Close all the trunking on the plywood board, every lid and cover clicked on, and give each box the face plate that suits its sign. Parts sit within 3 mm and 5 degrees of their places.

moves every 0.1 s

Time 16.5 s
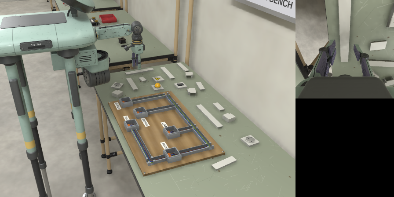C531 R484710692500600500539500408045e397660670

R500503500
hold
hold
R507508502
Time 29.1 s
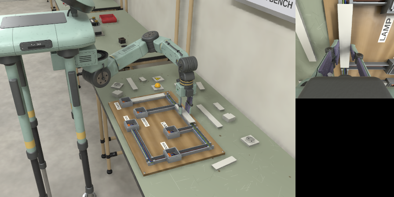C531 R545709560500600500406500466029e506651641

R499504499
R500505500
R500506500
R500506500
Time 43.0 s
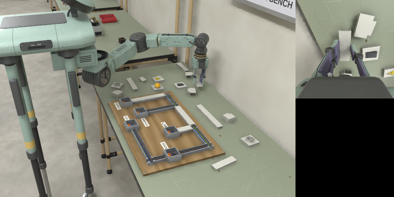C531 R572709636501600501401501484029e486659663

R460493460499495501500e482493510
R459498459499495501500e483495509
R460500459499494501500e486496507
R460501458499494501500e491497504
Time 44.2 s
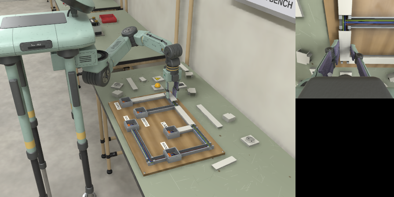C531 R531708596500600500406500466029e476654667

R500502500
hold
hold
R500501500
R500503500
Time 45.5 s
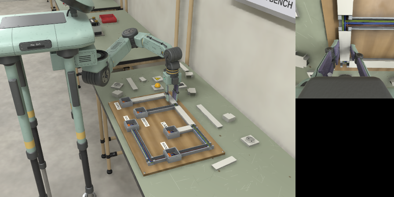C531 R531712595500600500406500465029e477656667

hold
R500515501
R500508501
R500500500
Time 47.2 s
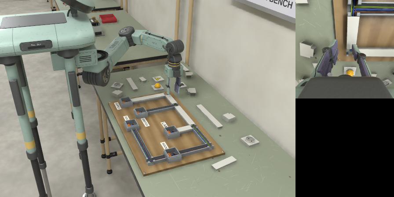C531 R535706608500600500406500465039e472654669

R515499564e472508513
R515500564e477508510
R516500564e483507507
R515500563e487506505
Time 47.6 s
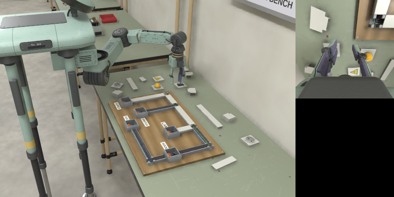C531 R542706635499600499406499465042e462658674

R515501563e492504503
R516501563501499499500e495504502
R516500563e502502500
R516500563e506503499
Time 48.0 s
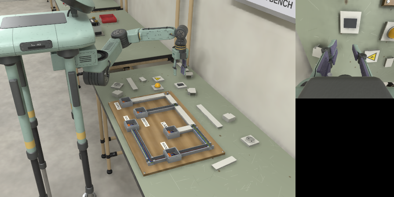C531 R548706663500600499407499464042e460660675

R516500564502500500500e511502497
R516501563e517502495
R516501564e521499492
R516503562
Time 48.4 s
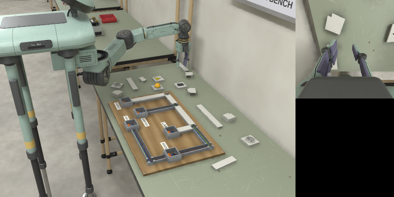C531 R555706691499600499407499464042e467660673

R516505559
R513510544
R508513525
R504511511
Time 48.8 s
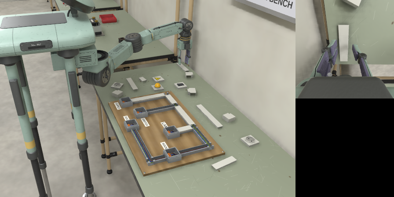C531 R559710707499600499407499464042e480663667

hold
hold
R501500500
hold
hold
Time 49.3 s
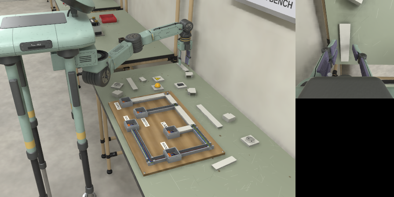C531 R560711708500600500407500465042e480663667

R500508499500499500500
R500516499
R500516500
R501510500500500499495
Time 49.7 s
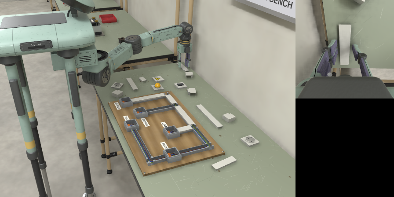C531 R560716707500600500407500464042e479666668

R501506500
R500503500500500500477
hold
hold
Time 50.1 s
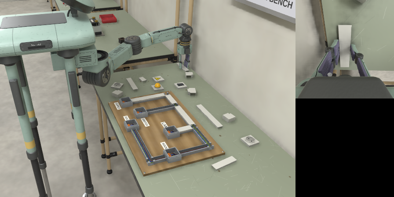C531 R560718707500600500407500464029e479667668

hold
hold
hold
R500498500
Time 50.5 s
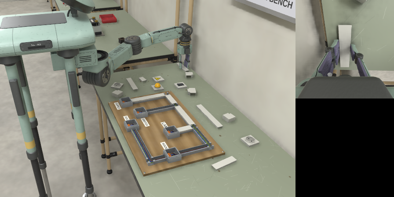C531 R560718707500600500407500464029e479667668

R500490498500499500500e499490499
R500480493500498500500e497485499
R499471476500495500500e489484503
R498470458499492500500
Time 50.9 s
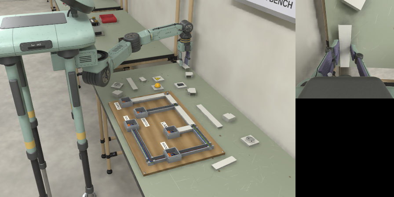C531 R560712705500600500408501461029e477662669

R498478445499489500500
R497491439499487501500
R498499437499487501500e489497504
R498500435499486500500e493496502
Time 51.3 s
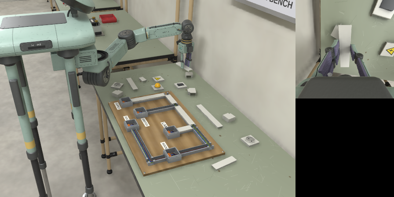C531 R559704678500600501417501444029e470659671

R497500434499486500500e498496500
R498500436499487500500e504497498
R498500435499487500500e509497496
R498500435499486500500e512496494
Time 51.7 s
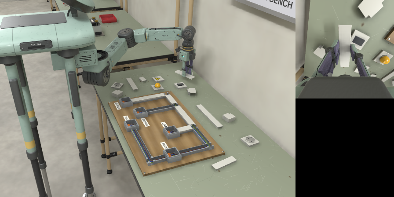C531 R557704649501600501430501429029e470657671

R498500437498486500500e515495492
R498500435498486500500e520494489
R498500435499487501500e522493487
R498500437500487500500e525492484
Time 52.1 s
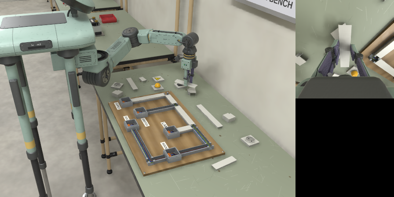C531 R556704625500600500444501417029e478654666

R498501437499487500500e526492482
R498500436499487500500e528492479
R498500437499487500500e530492475
R498500436499487500500e530490472
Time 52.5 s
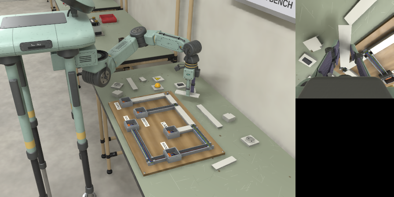C531 R555704593500600500464500407029e490650657

R497500436500486500500
R497500436500486500500
R498500437499487500500e529492462
R498499437499487500500
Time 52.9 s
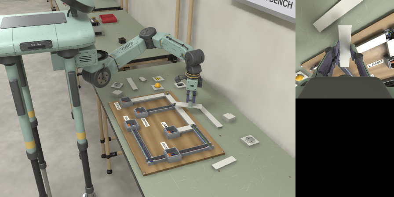C531 R553705566500600501484501401029e504646641

R498499436499486500500
R498500437499487499500
R498500438500487499500e525508453
R498500437500487499500e523509449
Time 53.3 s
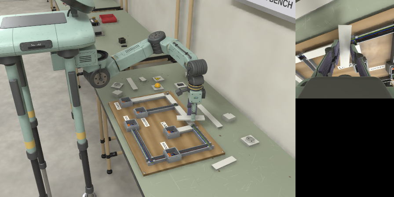C531 R552704538500600501504501400029e515646620

R498501436499487500500e517503447
R498500438499487500500e512499445
R498499438500487499500e508500443
R498500440500487499500e504502444
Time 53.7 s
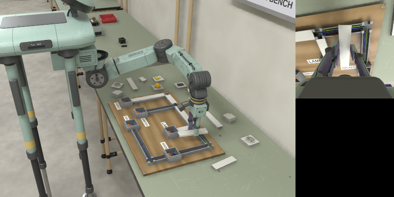C531 R551704510499600501524501403029e521647595

R498501454499490499500e501502457
R499501471499494499500
R501503486499497500500
R501507496
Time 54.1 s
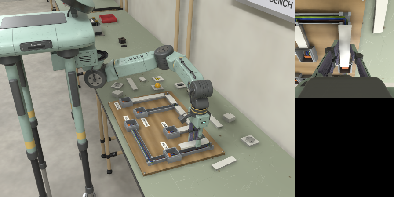C531 R550705495500600500534501406029e521649580

hold
hold
hold
hold
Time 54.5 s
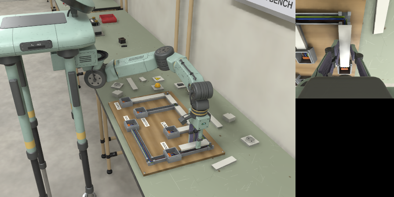C531 R550706495500600500534500406029e522649581

R500506501500499499500
R499510500
R497508499
R497504499
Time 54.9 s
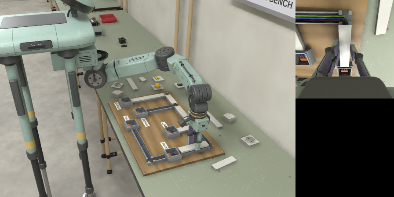C531 R549709495500600500535500406029e522650581

R498503500
R499505500
R500506500
R501507500
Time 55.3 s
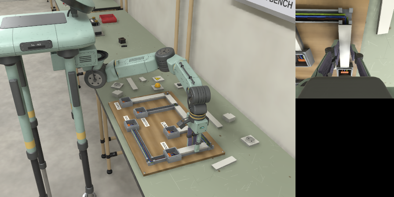C531 R549711495501600500535500406029e522651581

R500509500
R500512500
R500513500e501503500
R500516500e501503501
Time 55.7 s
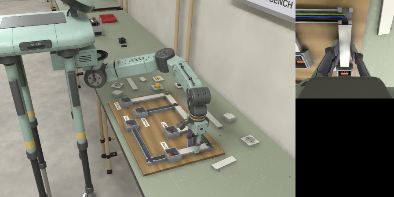C531 R549712495500600500535500406029e522652581

hold
R500514501
R500507501
R500500500
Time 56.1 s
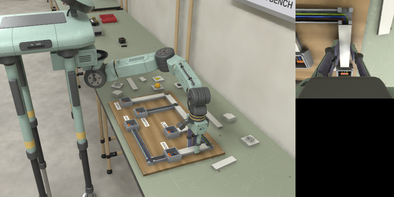C531 R549712495501600500535500406029e522652581

R500498500
hold
hold
R500498500500500500510
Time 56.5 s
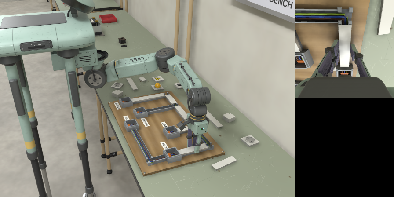C531 R549712495500600500535500406029e522652581

hold
hold
hold
hold
hold
